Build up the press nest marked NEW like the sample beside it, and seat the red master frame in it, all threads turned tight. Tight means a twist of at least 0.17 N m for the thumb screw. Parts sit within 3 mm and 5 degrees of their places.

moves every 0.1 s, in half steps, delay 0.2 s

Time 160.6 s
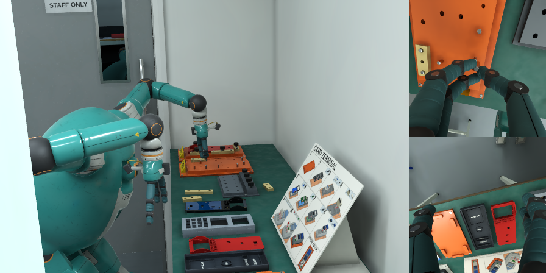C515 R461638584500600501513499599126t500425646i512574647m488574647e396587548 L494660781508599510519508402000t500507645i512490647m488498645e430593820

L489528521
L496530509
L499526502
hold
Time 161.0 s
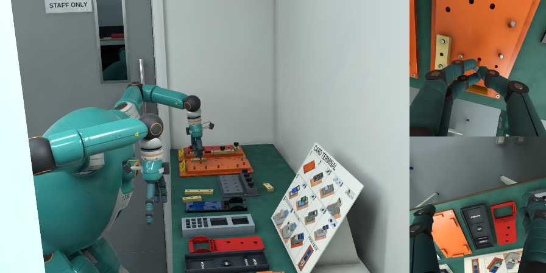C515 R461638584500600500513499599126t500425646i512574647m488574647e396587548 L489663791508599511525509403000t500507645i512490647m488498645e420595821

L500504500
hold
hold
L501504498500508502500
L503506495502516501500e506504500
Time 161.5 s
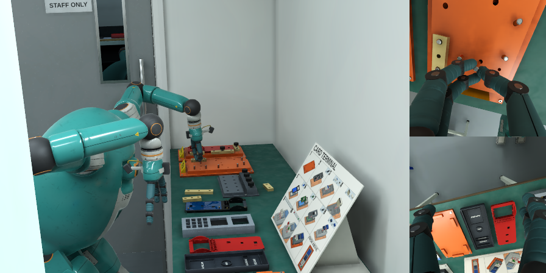C515 R461638584500600500513500599126t500425646i512574647m488574647e396587548 L488666791508599511524509403000t500507645i512490647m488498645e420595821

L503506495502520501500
L501506498500518502500
L500506498500512500500
L500506498
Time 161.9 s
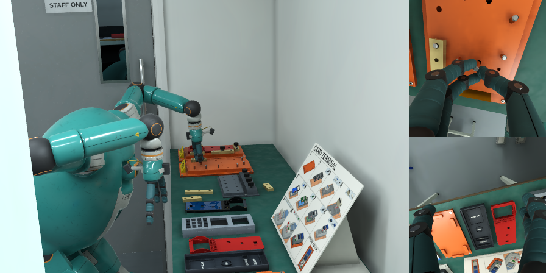C515 R461638584500600500513500599126t500425646i512574647m488574647e396587548 L489667790508599512515511402000t500507645i512490647m488498645e421595821

L498506500
L498506500
L498508500
L500506500t500494498i500510496
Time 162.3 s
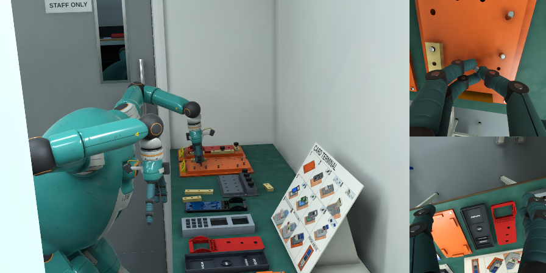C515 R461638584500600500513500599126t500425646i512574647m488574647e396587548 L489669790509599511510511401000t500507645i512490647m488498645e421595821

L500504500
hold
hold
Lt500497498i500505498m500501499
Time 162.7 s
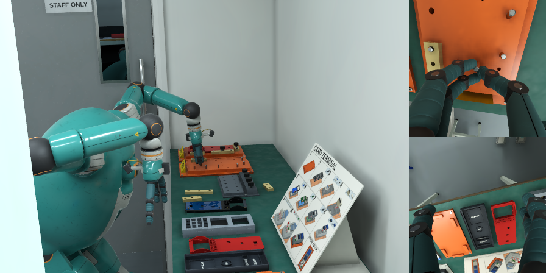C515 R461638584500600500513500599126t500425646i512574647m488574647e396587548 L488669790509599511510511401000t500507645i512491647m488498645e421595821

L500502500t500500499i500501500m500501500
L500500500t500502500i500498500m500498500
L500494500t500503500i500497500m500497500
L500482500t500504500i500496500m500495500
L501470496t500507500i500493500m500491501
L498472478500500502500i500496500m500491501
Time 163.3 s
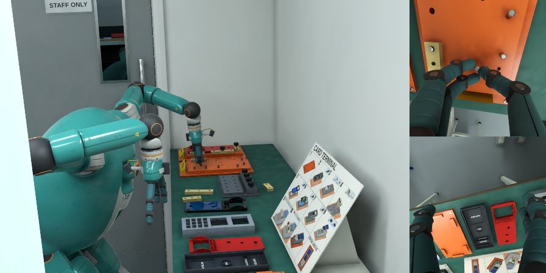C515 R461638584500600500513500599126t500425646i512574647m488574647e396587548 L488668790509599511510511401001t500510645i512488647m488496645e421595821

L495482458499500502500i500498500m500492502
L495490431499498502500t500510500i500492500m500487501
L491498409497498503500t500511500i500491500m500487501
L490502397497498503500
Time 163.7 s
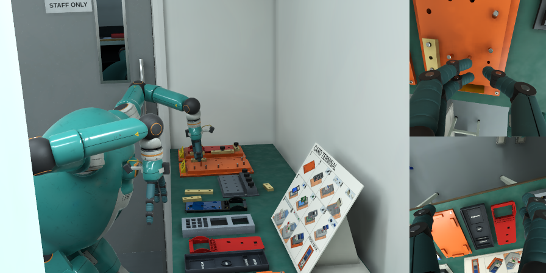C515 R461638584500600500513500599126t500425646i512574647m488574647e396587548 L488663784508599511510510401014t500516645i512484647m488487646e423594821

L489502393497498503500
L489500393497500503500
L487502394495498503500e600462454
L489502393495498503500e602450439
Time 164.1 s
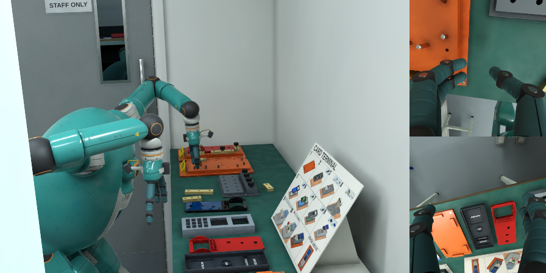C515 R461638584500600500513500599126t500425646i512574647m488574647e396587548 L485663759505599510511509401034t500527645i512475647m488475647e445588815

L490500395495498503500e598444423
L488502396495498505500e593450412
L488500396
L489500393497498503500
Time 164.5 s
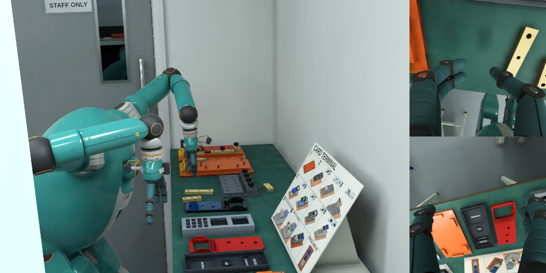C515 R461638584500600500513500599126t500425646i512574647m488574647e396587548 L483663739503600507512507401035t500527645i512475647m488475647e462579804

L490500395495498503500
L489500402495498503500e554482404
L489502410495500503500e543484409
L490512430497500503500
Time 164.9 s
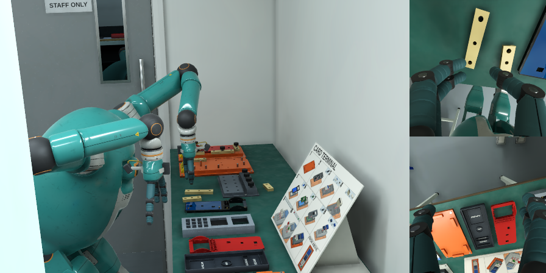C515 R461638584500600500513500599126t500425646i512574647m488574647e396587548 L481663716501600506514505401035t500527645i512475647m488475647e480572782

L494522452
L498526476
L500522492498500500500
L500514500
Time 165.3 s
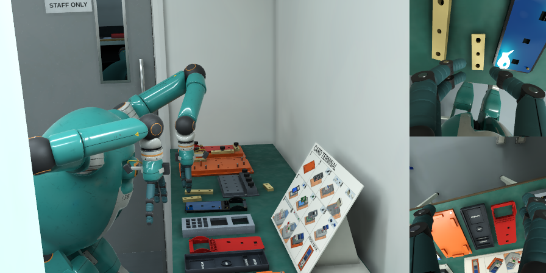C515 R461638584500600500513500599126t500425646i512574647m488574647e396587548 L480666703500600504514505401035t500527645i512475647m488475647e488571765

hold
hold
hold
L500510508500496500500t500498500i500502500m500502500
L499520513500494500500t500495499i500505499m500504499
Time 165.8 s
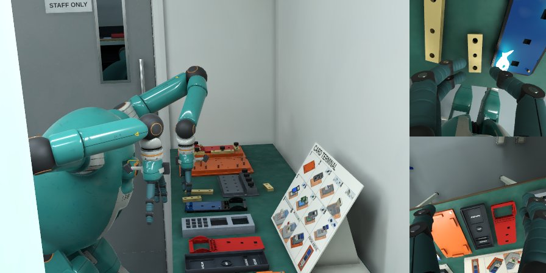C515 R461638584500600500513500599126t500425646i512574647m488574647e396587548 L480669702499600504514504401035t500527645i512475647m488475647e489573764

L499528511t500499500i500502500m500502500
L500528506498498500500t500496499i500504499m500504499
L500526502t500501500i500499500m500499500
L500520500
